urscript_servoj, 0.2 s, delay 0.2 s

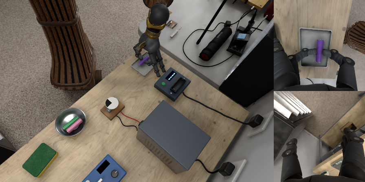R joints 54 0 62 0 -115 -90, 700 -236 154, 0 0 -100, 0 100 0, 126, tips 0 -75 145, 23 74 147, 0 74 147, -23 74 147. L joints -10 64 95 73 -72 48, 452 520 14, 17 -17 -97, -71 -71 0, 12, tips 0 16 129, 23 -103 129, 0 -14 131, -23 -100 131. Torso joints 846. Camera 973 423 706, -47 7 -88, 6 100 6
servoj([0.9343, -0.0004, 1.0752, -0.0004, -2.0092, -1.5712]) # right
rq_move(0) # right
set_thumb([0.000, -0.075, 0.145]) # right
set_index([0.023, 0.074, 0.147]) # right
set_middle([0.000, 0.074, 0.147]) # right
set_ring([-0.023, 0.074, 0.147]) # right
servoj([-0.1705, 1.1200, 1.6599, 1.2732, -1.2581, 0.8300]) # left
rq_move(231) # left
set_thumb([0.000, 0.016, 0.129]) # left
set_index([0.023, -0.103, 0.129]) # left
set_middle([0.000, -0.014, 0.131]) # left
set_ring([-0.023, -0.100, 0.131]) # left
set_torso([0.846])

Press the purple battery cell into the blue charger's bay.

servoj([0.9339, -0.0002, 1.0763, -0.0001, -2.0096, -1.5713]) # right
servoj([-0.1714, 1.1206, 1.6604, 1.2735, -1.2573, 0.8304]) # left
rq_move(255) # left
set_thumb([0.000, 0.011, 0.126]) # left
set_index([0.023, -0.098, 0.134]) # left
set_middle([0.000, -0.003, 0.125]) # left
set_ring([-0.023, -0.097, 0.134]) # left
